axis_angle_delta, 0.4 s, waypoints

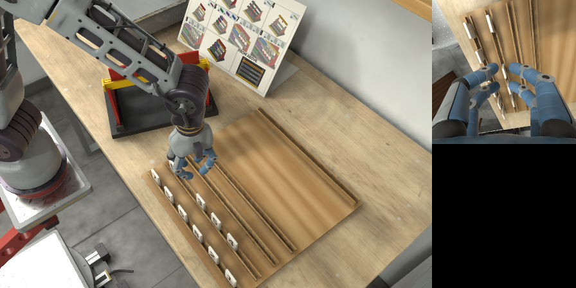R 589 -317 145, 0 0 -100, 97 -25 0, 15, tips 19 -16 146, 18 16 147, -18 16 147, -18 -16 146. Base. Camera 332 -745 900, 36 47 -80, 79 -61 0

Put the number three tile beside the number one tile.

position: -1.0 -4.6 -6.5; rotation: 0.01 -0.03 1.00 13.2; gripper: 1.6; thumb: 0.0 0.1 0.1; index: 0.0 0.0 0.0; middle: 0.0 0.0 0.0; ring: 0.0 0.1 0.0
base: 0.0 0.0 0.0
